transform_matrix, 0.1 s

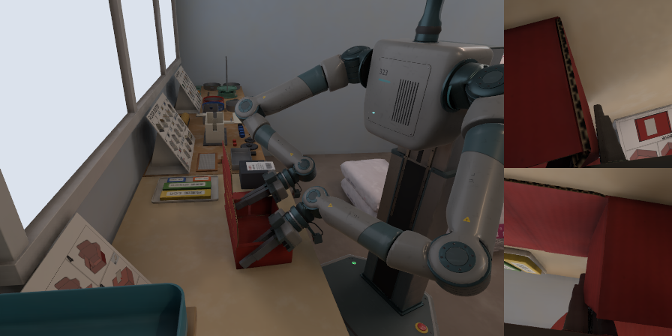R 572 -163 54, 86 -22 -46, 24 97 0, 2. L 650 66 30, 78 -13 -61, 27 95 13, 19. Base. Camera 915 666 644, -38 -81 -45, -91 42 1
right matrix: -0.446 0.245 0.861 0.572 0.112 0.970 -0.217 -0.163 -0.888 0.000 -0.460 0.054; gripper: 0.002
left matrix: -0.561 0.265 0.784 0.650 0.265 0.955 -0.134 0.066 -0.784 0.133 -0.606 0.030; gripper: 0.019
base: 0.000 0.000 0.000

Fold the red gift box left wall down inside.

right matrix: -0.459 0.240 0.855 0.572 0.110 0.971 -0.213 -0.163 -0.882 -0.004 -0.472 0.047; gripper: 0.000
left matrix: -0.484 0.249 0.839 0.648 0.301 0.947 -0.108 0.067 -0.822 0.200 -0.533 0.015; gripper: 0.015
